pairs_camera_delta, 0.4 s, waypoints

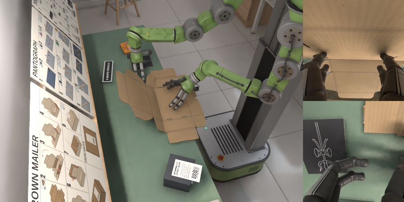R -84 -181 1628, 1 65 76, 20 74 -64, 67, tips 18 21 114, 18 104 128, -18 104 128, -18 17 119. L 99 -27 1462, -73 54 42, 18 74 -64, 126, tips 18 74 146, 18 -74 146, -18 -73 147, -18 73 147. Base. Camera 1919, -1 -65 -76

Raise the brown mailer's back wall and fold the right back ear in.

R: position x=+9 y=+0 z=+1 rotation rx=+0.0 ry=+0.1 rz=-0.1 grip=+1 index index_x=+0 index_y=+1 index_z=-1 middle middle_x=+0 middle_y=+0 middle_z=+0 ring ring_x=+0 ring_y=+0 ring_z=+0 | L: position x=+1 y=+14 z=+13 rotation rx=+0.4 ry=+0.3 rz=-1.0 grip=-10 thumb thumb_x=+6 thumb_y=-14 thumb_z=+4 index index_x=+0 index_y=+8 index_z=+3 middle middle_x=+0 middle_y=+0 middle_z=+0 ring ring_x=+0 ring_y=+1 ring_z=+1 | base forward=+0 left=+0 turn_left=+0.0
